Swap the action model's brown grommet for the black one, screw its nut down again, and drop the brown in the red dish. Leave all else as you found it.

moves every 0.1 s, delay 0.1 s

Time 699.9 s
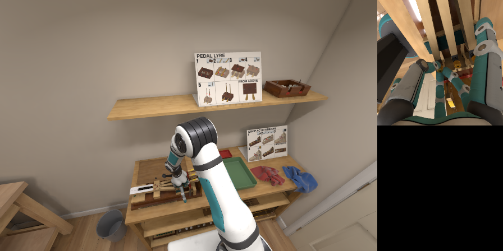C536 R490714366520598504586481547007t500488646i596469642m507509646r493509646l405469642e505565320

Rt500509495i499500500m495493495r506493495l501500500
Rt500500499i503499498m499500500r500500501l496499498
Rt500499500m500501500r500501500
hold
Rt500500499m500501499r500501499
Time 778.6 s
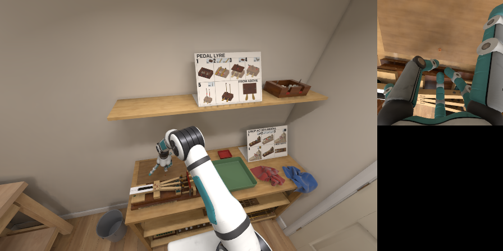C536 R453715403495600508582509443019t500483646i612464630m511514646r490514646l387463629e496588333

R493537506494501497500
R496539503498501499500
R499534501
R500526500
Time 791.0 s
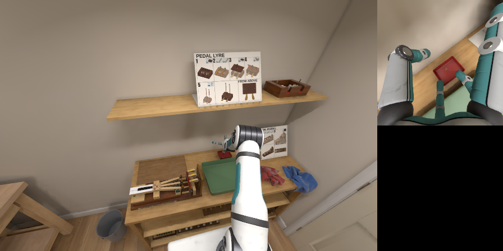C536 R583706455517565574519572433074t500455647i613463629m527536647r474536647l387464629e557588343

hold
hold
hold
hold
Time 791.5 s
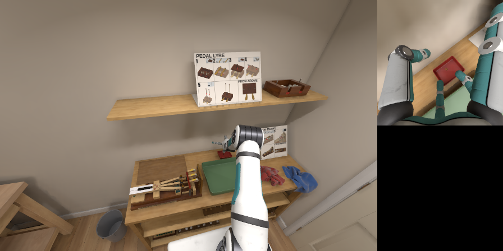C536 R583706455517565574519572433074t500455647i613463629m527536647r474536647l387464629e557588343

done
